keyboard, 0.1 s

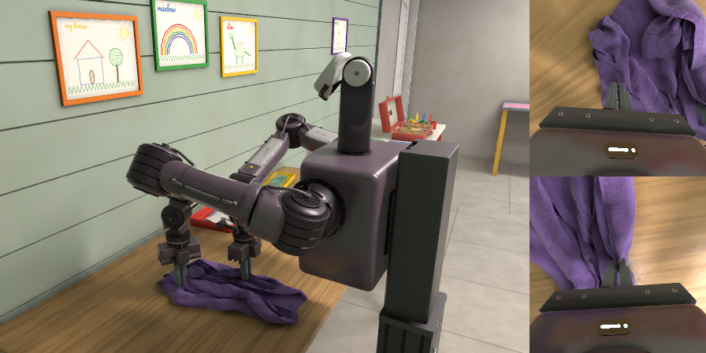R -52 670 1129, 4 100 7, 51 -8 85, 6. L -237 661 1076, 0 100 0, 90 0 43, 3. Base. Camera 1486, 0 31 95, 100 0 0

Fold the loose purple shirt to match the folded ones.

R> x3 L> a2 r2 w3 q1 x3
